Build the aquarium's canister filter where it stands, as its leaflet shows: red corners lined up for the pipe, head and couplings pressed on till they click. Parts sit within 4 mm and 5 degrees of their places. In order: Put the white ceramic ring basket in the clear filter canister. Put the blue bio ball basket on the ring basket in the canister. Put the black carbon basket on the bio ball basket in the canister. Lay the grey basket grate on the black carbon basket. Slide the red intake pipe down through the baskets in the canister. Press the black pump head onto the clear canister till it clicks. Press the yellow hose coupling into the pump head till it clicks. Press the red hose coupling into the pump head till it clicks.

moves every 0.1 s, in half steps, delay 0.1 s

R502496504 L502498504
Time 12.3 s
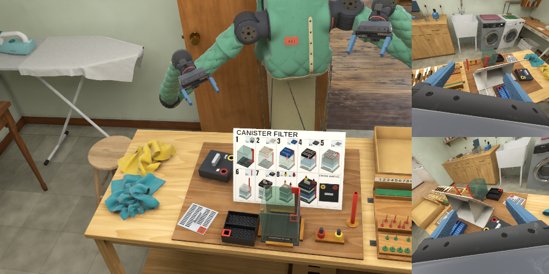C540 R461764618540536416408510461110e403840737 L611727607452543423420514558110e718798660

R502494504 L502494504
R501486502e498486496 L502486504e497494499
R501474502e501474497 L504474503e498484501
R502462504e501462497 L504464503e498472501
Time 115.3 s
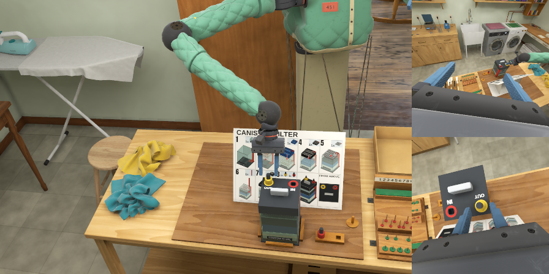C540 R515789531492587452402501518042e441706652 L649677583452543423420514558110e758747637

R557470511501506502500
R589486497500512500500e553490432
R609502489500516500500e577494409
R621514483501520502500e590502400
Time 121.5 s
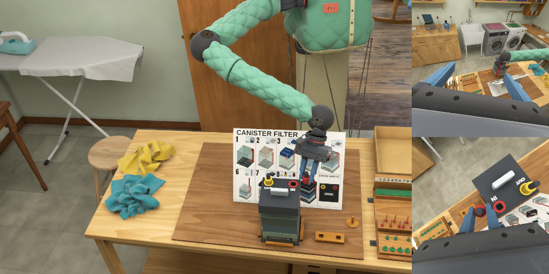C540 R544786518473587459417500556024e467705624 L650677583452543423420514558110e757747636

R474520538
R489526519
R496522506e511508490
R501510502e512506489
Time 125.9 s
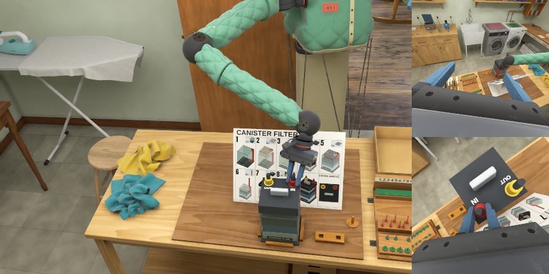C540 R535797523472587460418499557024e462710628 L650677583452543423420514558110e757747636

R502494504499500498518
hold
hold
hold
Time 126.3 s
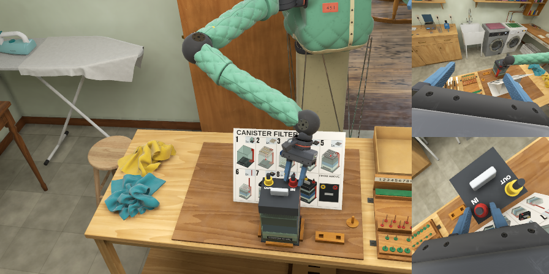C540 R535796523472587460418500557042e461710629 L650677583452543423420514558110e757747636

R503492505
R505482511
R512460519e508482494
R519436528
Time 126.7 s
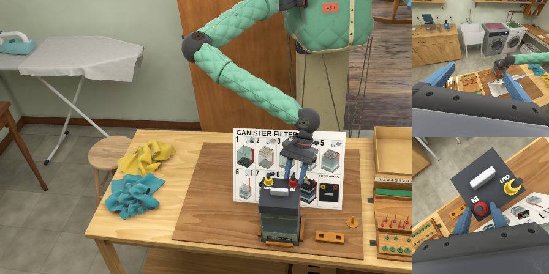C540 R535794524473587460418500557042e461709629 L650677583452543423420514558110e757747636

R520418530
R514408522
R505412509e509468495
R498426496
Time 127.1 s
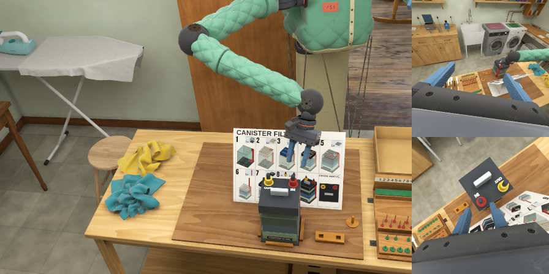C540 R539777529473587460418501557042e459702631 L650677584452543423420514558110e758747636

R496444493
R496462497
R498476501
hold
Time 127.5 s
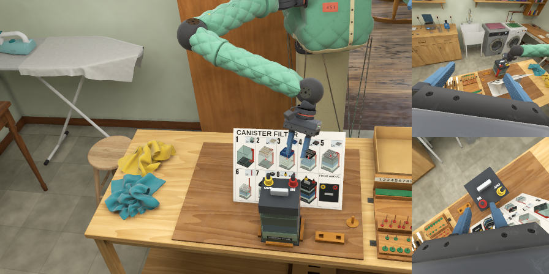C540 R538767527473587460418500557042e458697632 L650677583452543423420514558110e757747636

hold
hold
hold
hold
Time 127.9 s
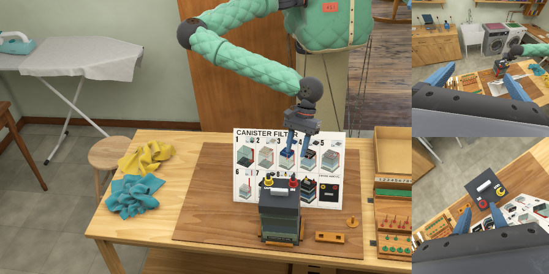C540 R538766527473587460418500557042e458697633 L650677583452543423420514558110e757747636

hold
hold
hold
hold
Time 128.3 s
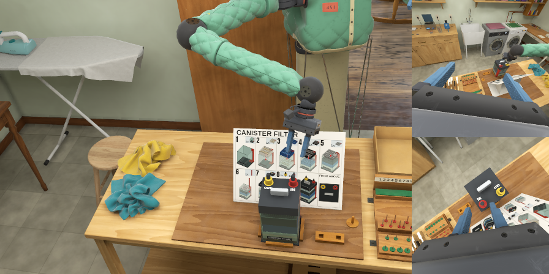C540 R538767527473587460418500557042e458697632 L650677583452543423420514558110e757747636

done
